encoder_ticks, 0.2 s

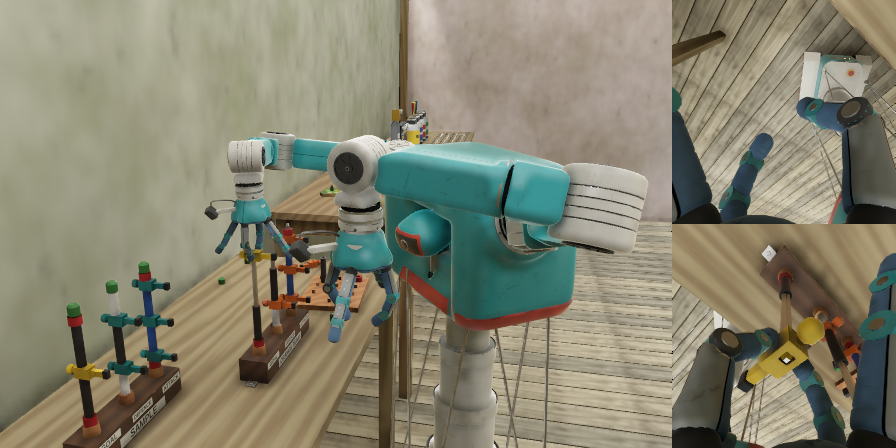R joints 85 52 -64 105 97 -96 -165, 439 -169 295, -1 0 -100, -57 -83 0, 17, tips 0 -14 123, 84 0 118, 0 16 123, -85 0 117. L joints 92 90 -71 114 -69 95 5, 389 360 367, 0 0 -100, 75 -66 0, 30, tips 0 22 123, 96 0 109, 0 -22 123, -96 0 108. Torso joints 430. Base. Camera 666 1101 728, -30 -91 -28, -95 32 -2
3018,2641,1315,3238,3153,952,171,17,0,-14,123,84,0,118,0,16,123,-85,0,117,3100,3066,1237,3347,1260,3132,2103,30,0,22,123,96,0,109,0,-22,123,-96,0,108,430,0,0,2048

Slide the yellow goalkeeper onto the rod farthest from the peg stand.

3035,2621,1282,3268,3094,937,217,1,0,-9,121,87,0,117,0,8,120,-87,0,116,3100,3067,1237,3348,1260,3132,2103,31,0,22,123,96,0,108,0,-22,123,-96,0,108,430,0,0,2048
